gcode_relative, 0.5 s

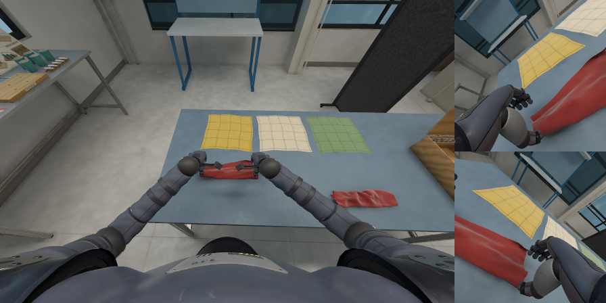R 490 -133 68, 3 0 -100, 100 -2 3, 57, tips 14 11 124, 21 83 126, 4 83 125, -13 83 122, -28 86 109. L 499 118 67, 3 0 -100, -100 1 -3, 57, tips 14 -11 124, 21 -83 125, 4 -83 125, -12 -84 122, -27 -85 110. Base. Head 0 54. Camera 123 0 715, 58 0 -81, 0 -100 0

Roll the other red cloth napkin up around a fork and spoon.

T1 G91 G1 X-4.3 Y-0.1 Z-18.5 A0.0 B0.0 C0.0 S59.8
T1 M100 (thumb) 0.3 -1.1 0.0
T1 M100 (index) 0.0 1.2 0.0
T1 M100 (middle) 0.0 1.1 0.0
T1 M100 (ring) -0.1 1.0 0.0
T1 M100 (little) -0.1 1.0 0.0
T2 G91 G1 X-3.8 Y0.4 Z-18.7 A0.0 B0.2 C0.0 S59.7
T2 M100 (thumb) 0.9 0.8 0.0
T2 M100 (index) 0.0 -1.0 0.0
T2 M100 (middle) 0.0 -0.9 0.0
T2 M100 (ring) 0.0 -0.9 0.0
T2 M100 (little) -0.3 -2.0 0.0
